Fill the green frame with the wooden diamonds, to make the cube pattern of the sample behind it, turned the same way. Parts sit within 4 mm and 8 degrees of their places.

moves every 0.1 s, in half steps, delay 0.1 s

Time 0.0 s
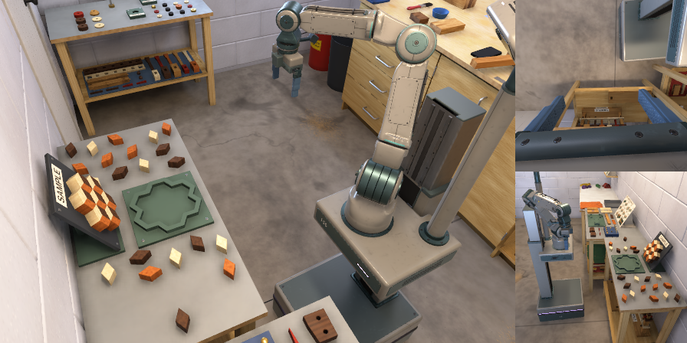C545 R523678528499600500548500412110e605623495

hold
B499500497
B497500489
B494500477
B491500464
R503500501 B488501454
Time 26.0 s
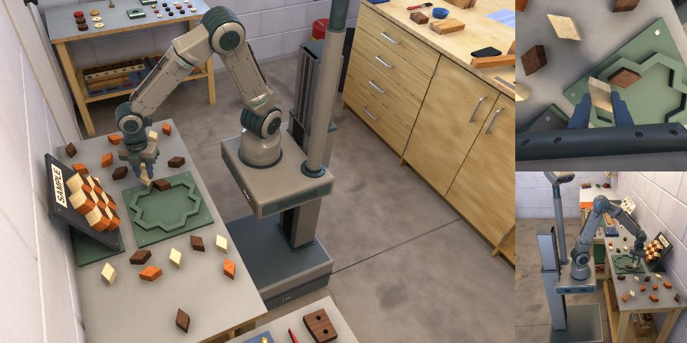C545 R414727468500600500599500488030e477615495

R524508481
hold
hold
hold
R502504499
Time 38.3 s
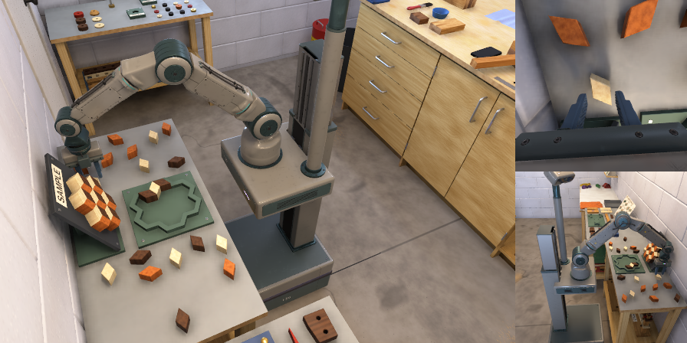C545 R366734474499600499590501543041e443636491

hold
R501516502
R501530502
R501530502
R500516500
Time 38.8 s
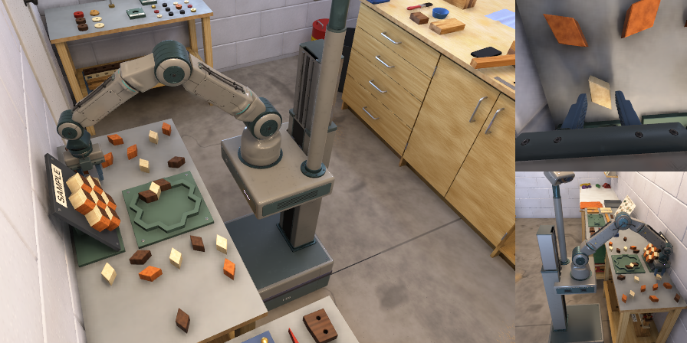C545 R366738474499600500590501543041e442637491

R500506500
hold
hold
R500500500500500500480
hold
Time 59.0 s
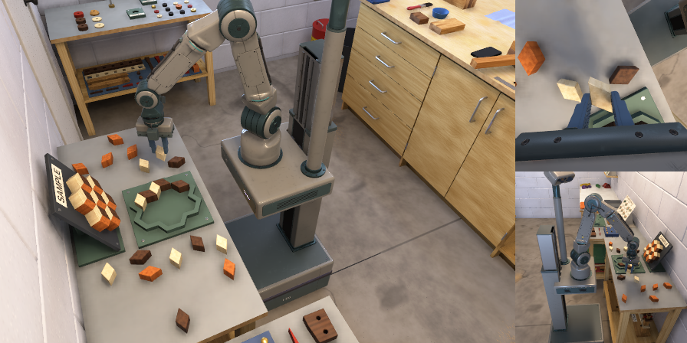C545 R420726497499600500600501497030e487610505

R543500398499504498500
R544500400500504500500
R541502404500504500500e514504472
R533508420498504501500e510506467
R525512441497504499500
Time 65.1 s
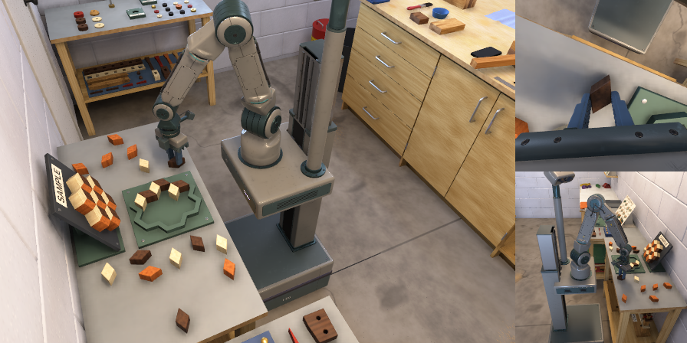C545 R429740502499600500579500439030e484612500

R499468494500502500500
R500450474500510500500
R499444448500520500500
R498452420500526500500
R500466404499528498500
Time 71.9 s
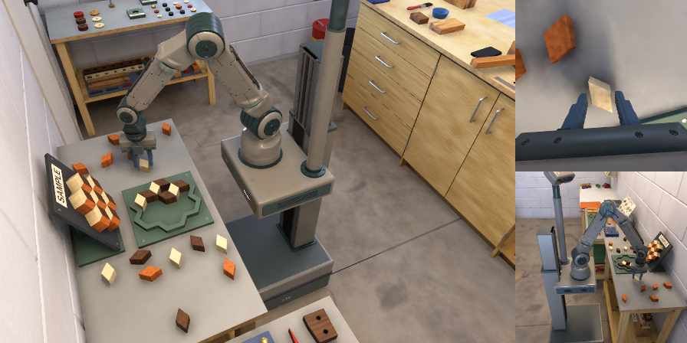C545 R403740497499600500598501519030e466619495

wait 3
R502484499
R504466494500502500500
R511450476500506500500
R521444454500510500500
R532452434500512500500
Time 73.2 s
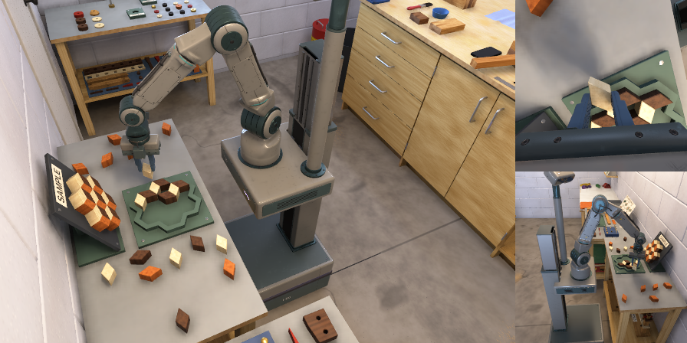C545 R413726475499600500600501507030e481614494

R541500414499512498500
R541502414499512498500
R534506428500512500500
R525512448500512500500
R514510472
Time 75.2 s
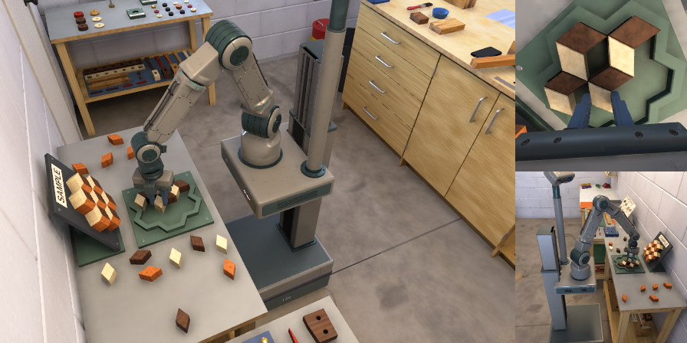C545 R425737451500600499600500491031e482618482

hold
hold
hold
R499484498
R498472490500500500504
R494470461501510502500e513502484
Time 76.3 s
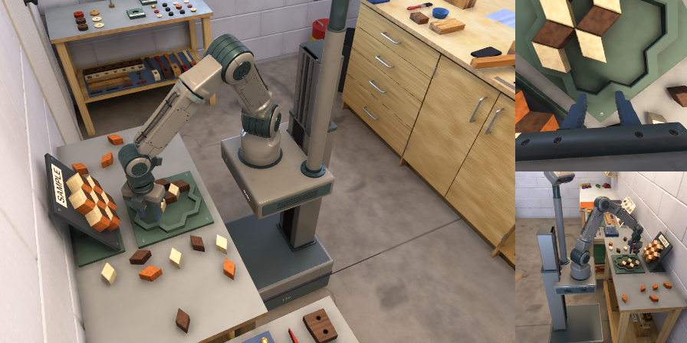C545 R422732430500600500597500474042e483622472

R485502391498526501500
R488504396500526500500
R490512417499526498500
R492516442500524500500
R494512472498516501500
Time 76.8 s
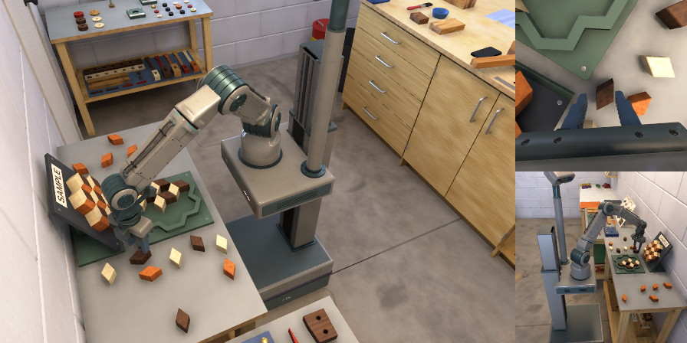C545 R420733406500600500588500453042e480634457

R498506490
hold
hold
hold
R502514499500498500500
R503528501
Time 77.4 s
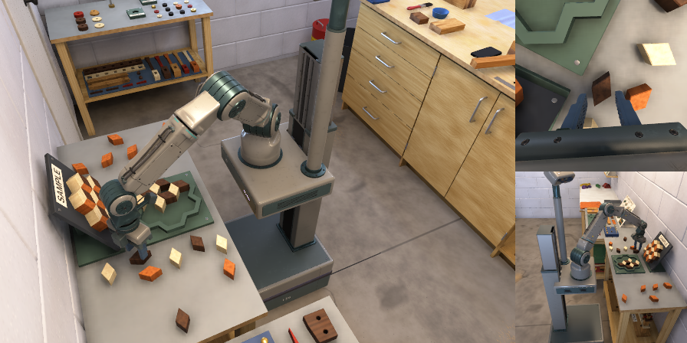C545 R419735404500600500586500449042e480637454

R503530501
R500518500
hold
hold
hold
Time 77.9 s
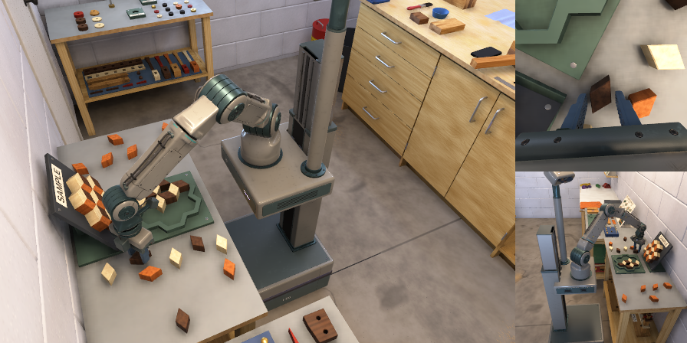C545 R419740403500600500586500449042e479639453

R501500502500500500480
hold
hold
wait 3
R499484503e507496501
R499466507500502500490e510488509
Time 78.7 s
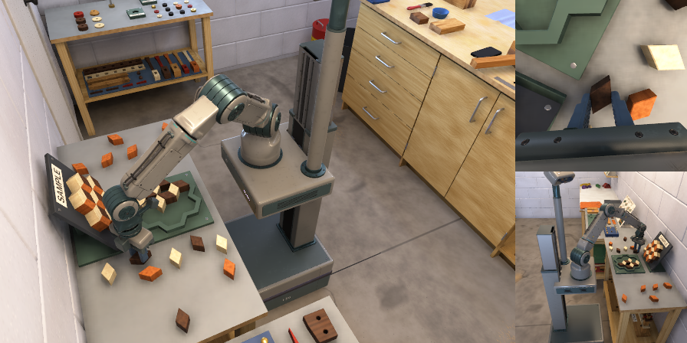C545 R419740404500600500586500449030e479639453

R500448526500512500500e515470524
R501444552500522500500e519458538
R502452575499532498500e522452545
R501466589500536500500
R502482595502536499500
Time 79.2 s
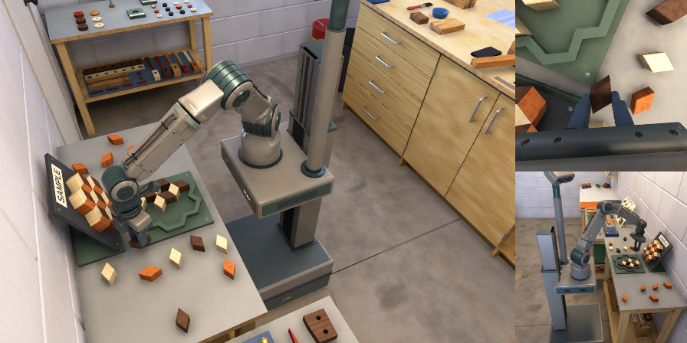C545 R420729413500600499579500438029e483631460

R503490597502536499500
R504496599500538500500
R502500595500538500500
R502506580500534500500
R501512558502530499500
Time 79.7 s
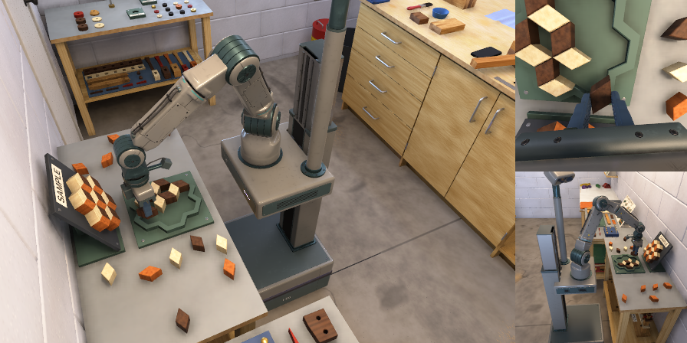C545 R420726437500600499555499416029e487622472

R501510532502518499500
hold
hold
R500498500
hold
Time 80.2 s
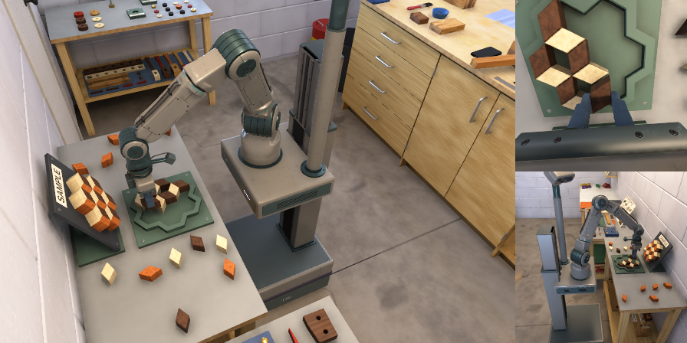C545 R420728445500600500543500410029e487620474

R500502500
R500506500500502500500
R500516500
R500524500
R500532500
R500536500
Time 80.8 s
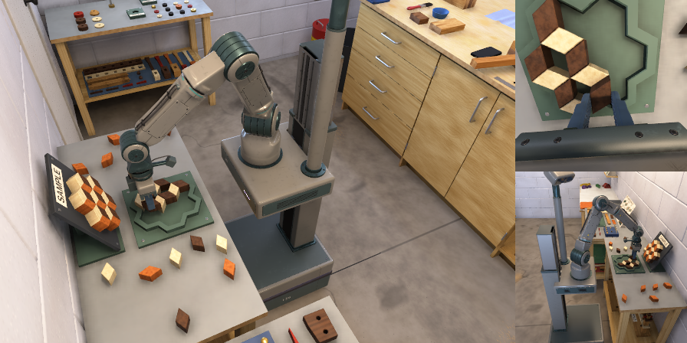C545 R420732445500600500542500409029e486621473

R501530502e495512483
R500518500
R500506500
R500502500
R500502500500498500510
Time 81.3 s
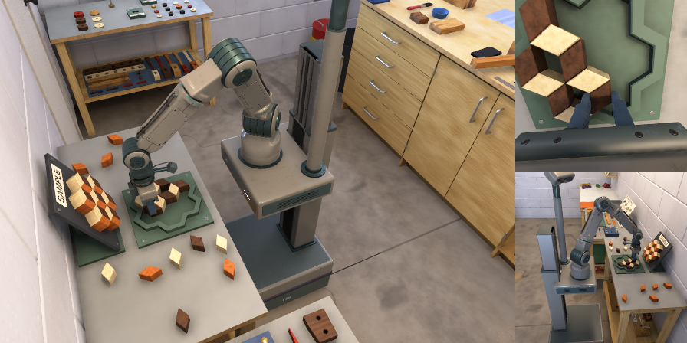C545 R420737445500600500542500409029e485624470

R500500500500498500508
hold
hold
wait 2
R500484500
R502470495500498500504
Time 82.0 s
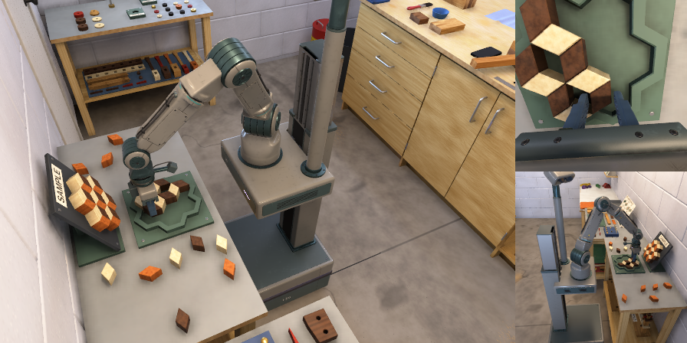C545 R420737445500600500543500410037e484624470

R508460468498490501500
R512466438500478500500
R516478417500468500500
R513492409500464500500
R510498408500464500500
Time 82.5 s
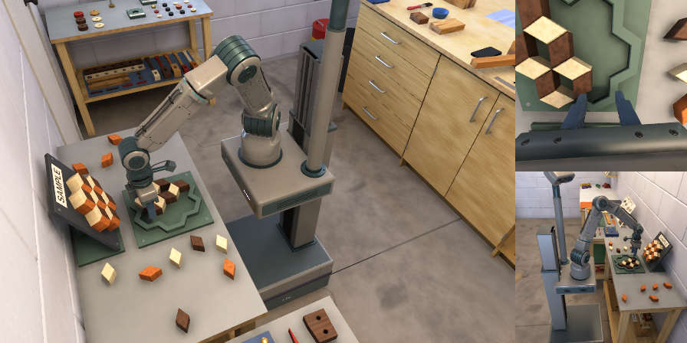C545 R422730437500600499551500414041e487623470

R505500406500464500500e496532456
R497500408500464500500
R491500408500464500500
R477500412500466500500
R466502417500466500500
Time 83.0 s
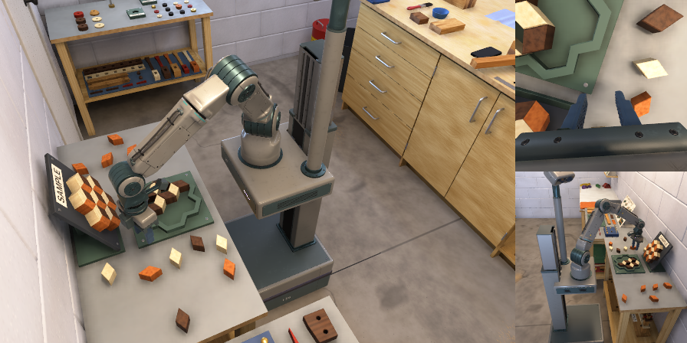C545 R423729411500600500578500437041e485631459

R452502425498464501500
R439502435498464501500
R426504449498464501500
R421512463500466500500
R436524478500468500500
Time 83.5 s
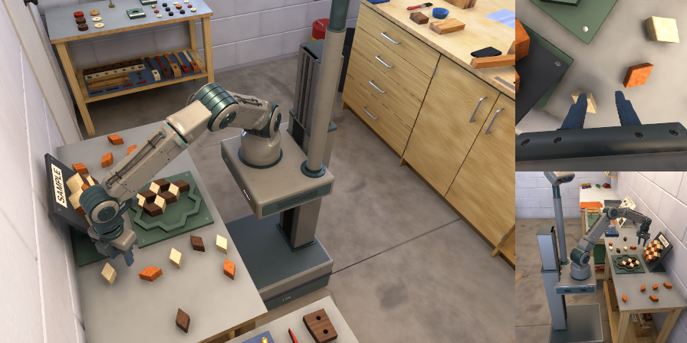C545 R410729393500600500593500464041e472645450

R460532489500470500500
R483524496498480501500
Re498506496
hold
R500498500
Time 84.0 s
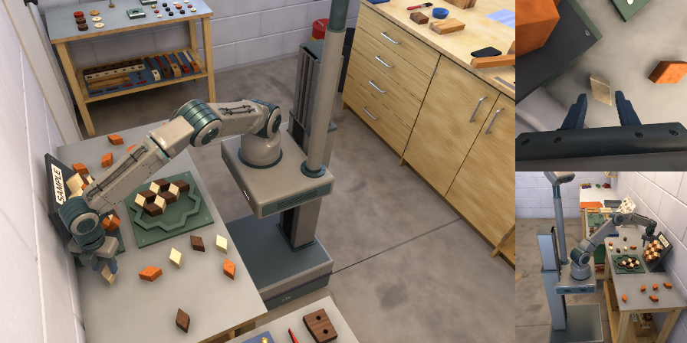C545 R401735390500600500599500484041e463654448

hold
R500508500
R502524499500502500500
R502530499
R501522502
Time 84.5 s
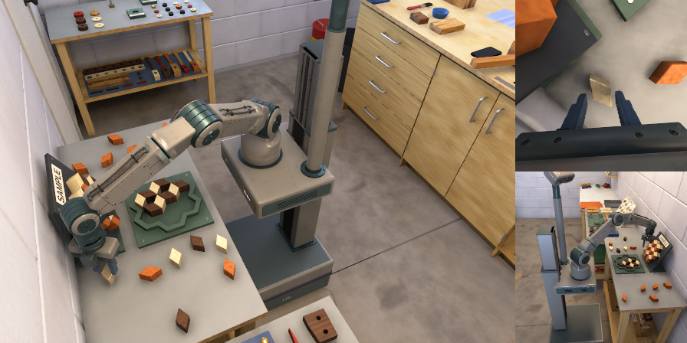C545 R401736390500600499599500483041e463655447

R501510502
hold
R500502500
R500500500500500500480
hold
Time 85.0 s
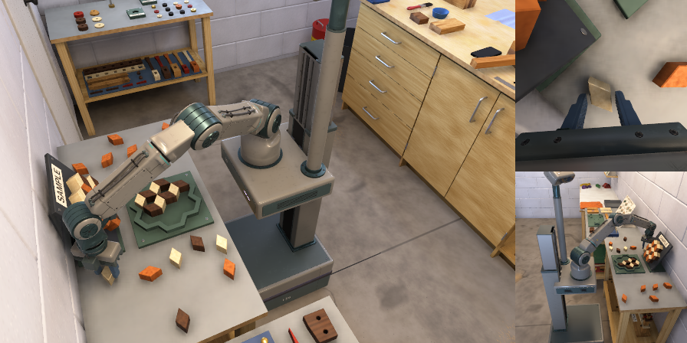C545 R401740390500600500598500483041e463656447

hold
hold
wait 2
R501484502
R505468502
R524450511500498500500
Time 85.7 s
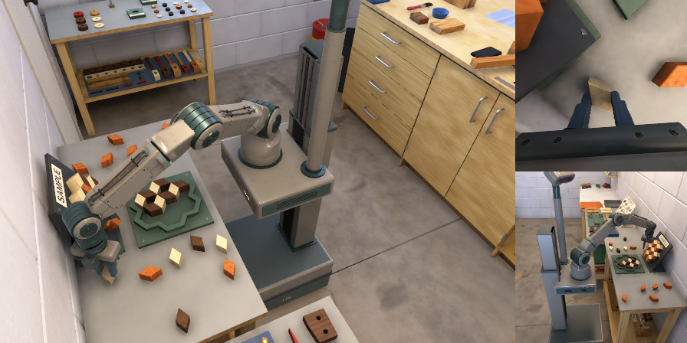C545 R401739390500600500598500483030e463655447

R547444523500496500500
R565448544500496500500
R572464565500496500500e563416545
R559480586502496499500e555422552
R543490599502496499500e541430559
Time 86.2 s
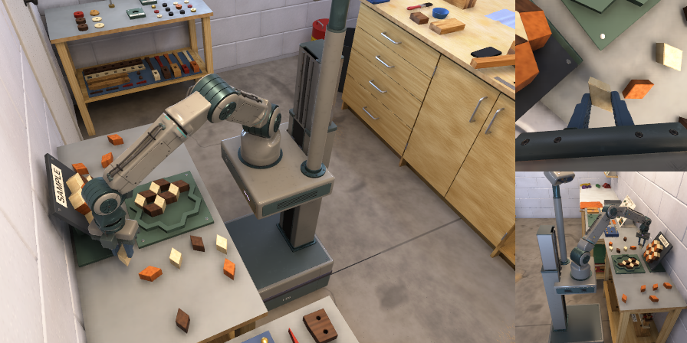C545 R414727400499600499599501486030e474639455

R523496608502496499500e524440561
R509498612499496498500e515450561
R498500612500496500500e507458560
R492502608502496499500e500466556
R490506587502496499500e496478541
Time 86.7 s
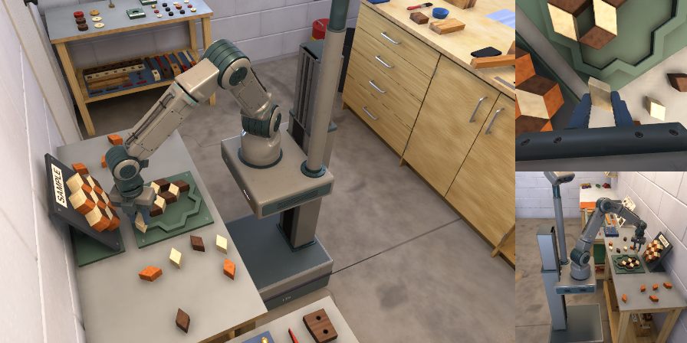C545 R418726427499600499599501489030e481625470

R489510561502496499500e495488524
R494508531500496500500e496496511
hold
R498500501
hold
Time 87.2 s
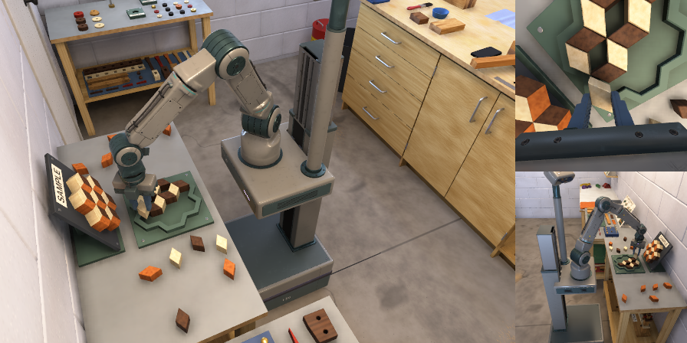C545 R417728438500600499600500492030e480621476

hold
hold
R500504500
R500510500501498502500
R500520500501500502500
R501530502500502500500
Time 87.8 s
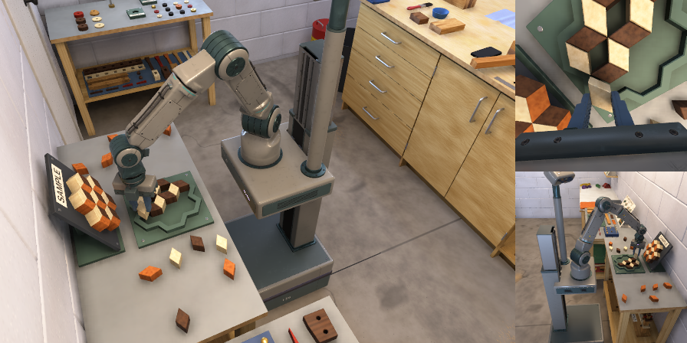C545 R416729438499600500600501493030e480622476

R501536502500504500500
R501534502
R502524499
R500512500
hold
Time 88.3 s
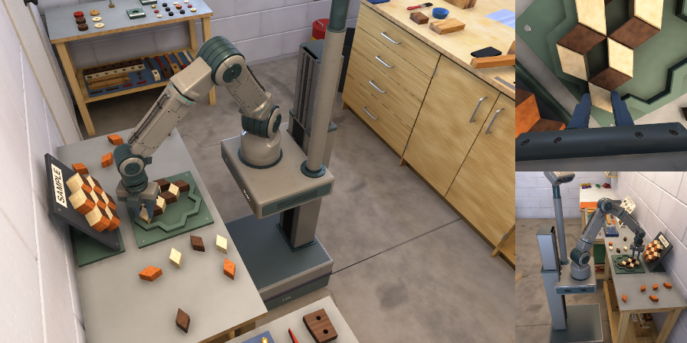C545 R417737438499600500600501491030e477624473

R500500500500500500510
R500500500500500500508
hold
hold
hold
hold
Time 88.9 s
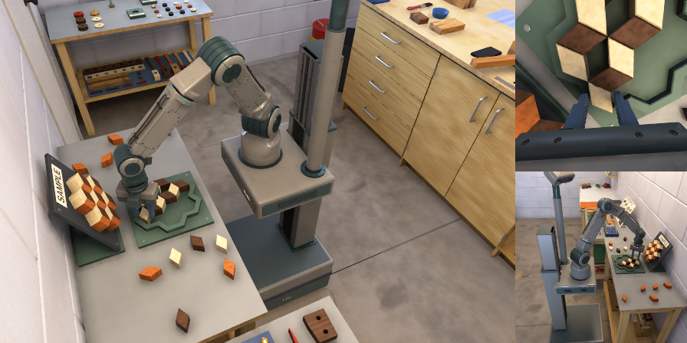C545 R416737438499600500600501491038e477624473

R500500500
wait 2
R500484500
R502470495500500500504
R515460469
R529466442
R540478417
R547490408
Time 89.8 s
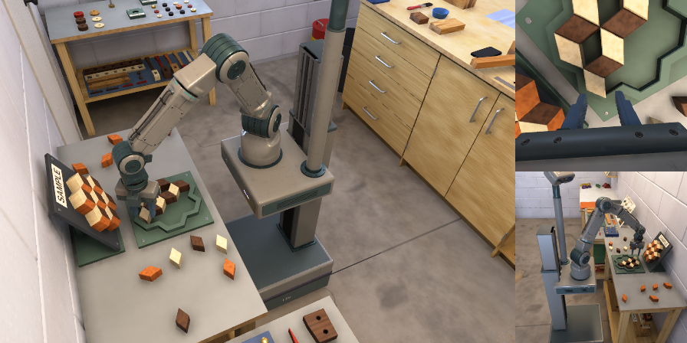C545 R418731434499600500600501491042e480623473

R549498402e524522455
R548500401e522526451
R548502401e521528452
R547500403e518530455
R549500402e517532453
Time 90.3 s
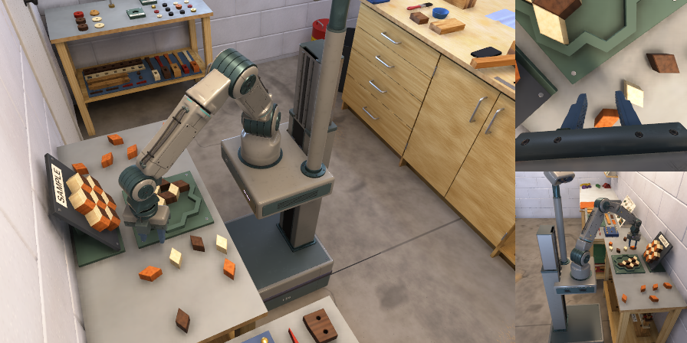C545 R430729411499600500600501491042e486628463

R548500401e516536452
R548500401499498498500e514540452
R548500401
R549500402
R549502402
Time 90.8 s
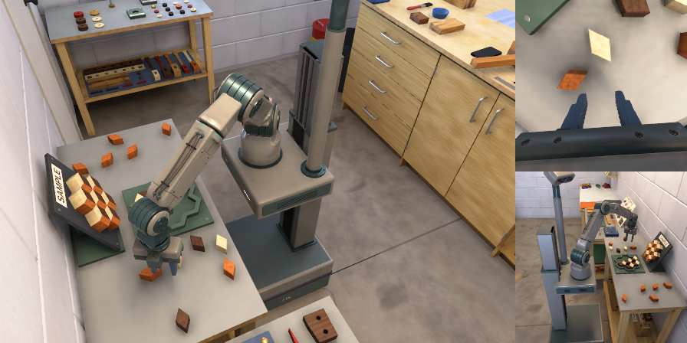C545 R444729383500600500600500491042e490638451

R549506402
R545512407
R533524431
R521532458
R508524483
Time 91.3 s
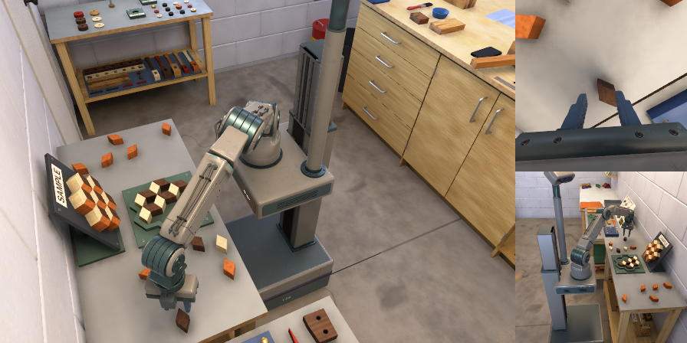C545 R454730362500600500600500492042e491653438

R502510495
hold
hold
R501514502
R501528502
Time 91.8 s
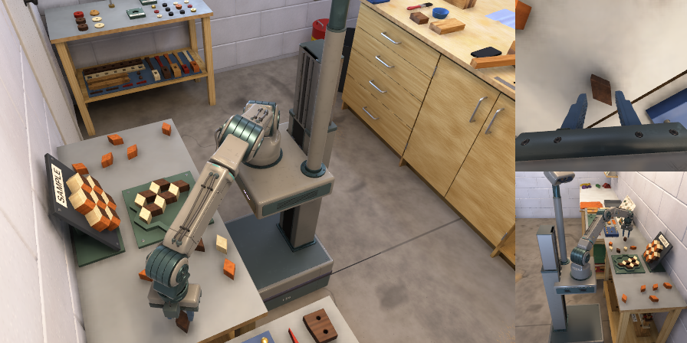C545 R456735358500600500600500491042e491656437

R501530502
R501518502
R501506502498500501500
hold
hold
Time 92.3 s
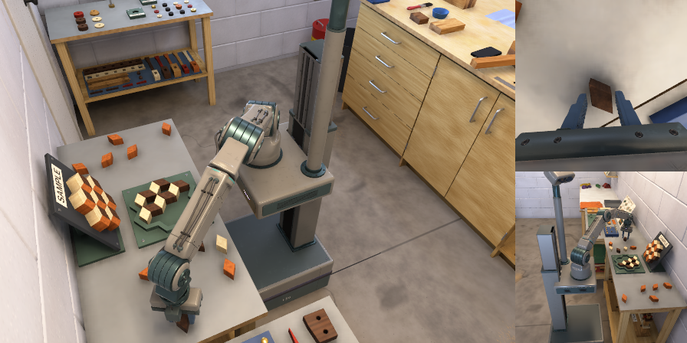C545 R456740358500600499600500491042e491657436

R498500501500500500480
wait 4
R500500500500500500490
hold
hold
R501484502
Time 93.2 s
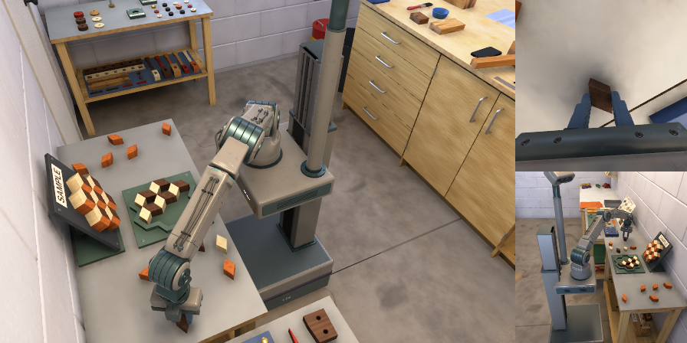C545 R456740358500600499600500492029e491657436

R500468504
R497452519500510500500e512470517
R495452535500524500500e517458523
R495456550500534500500e521446532
R495468559500538500500e520446537
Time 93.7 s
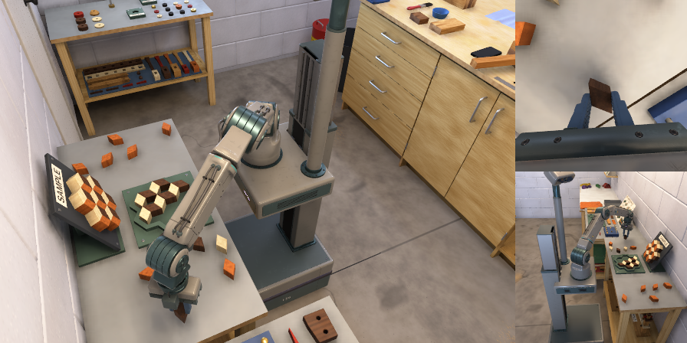C545 R456731363500600499598500481029e493651439

R491478565500540500500e520448537
R492486567502542499500
R493490569502542499500
R493494569500542500500
R493496569500542500500
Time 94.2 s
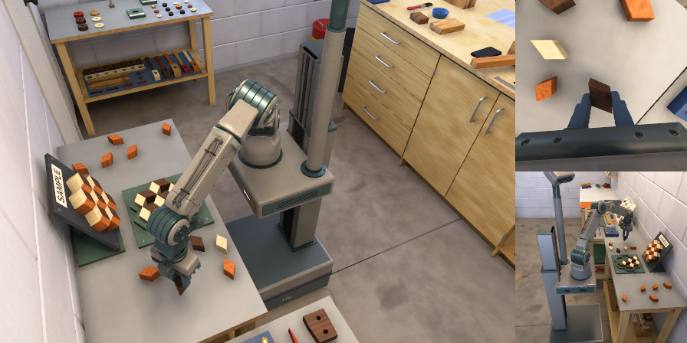C545 R454727379500600499586500448029e498639448

R491496569500542500500
R493498569502540499500
R493500569502540499500
R493500569500540500500
R493500569500542500500
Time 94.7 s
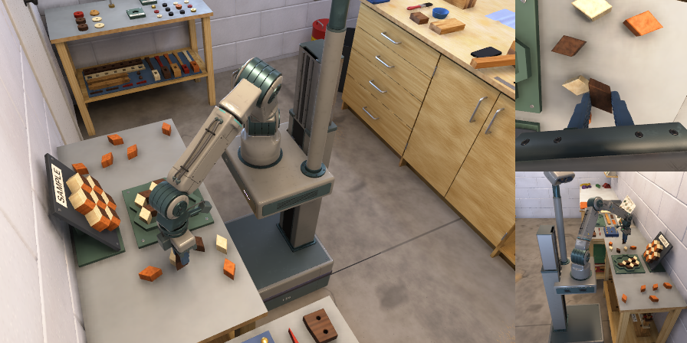C545 R452726397500600499562499421029e501630458

R493498569500542500500e515476530
R492500567502542499500
R492500567502540499500
R491498569500540500500
R493498569500540500500
